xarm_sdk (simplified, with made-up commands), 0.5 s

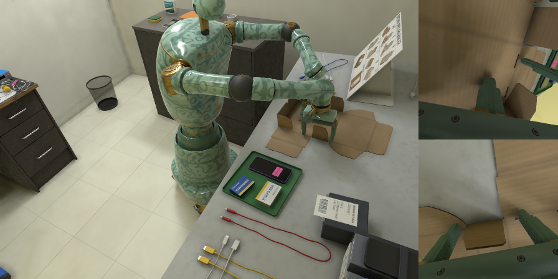R 678 -118 27, 7 0 -100, -99 9 -7, 100. L 590 -22 16, -2 -63 -78, -9 -78 62, 0. Base. Camera 782 -1042 814, -42 62 -66, 87 48 -11
right.set_servo_cartesian([677.7, -118.5, 26.5, -176.2, 0.1, -95.2])
right.set_gripper_position(771)
left.set_servo_cartesian([589.8, -22.3, 15.9, 141.3, -2.4, -4.8])
left.set_gripper_position(0)
base.move(0.0, 0.0, 0.0)

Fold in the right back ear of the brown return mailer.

right.set_servo_cartesian([661.5, -117.5, 37.6, -179.9, 0.2, -94.4])
left.set_servo_cartesian([589.3, -22.1, 4.5, 142.1, -2.0, -5.0])
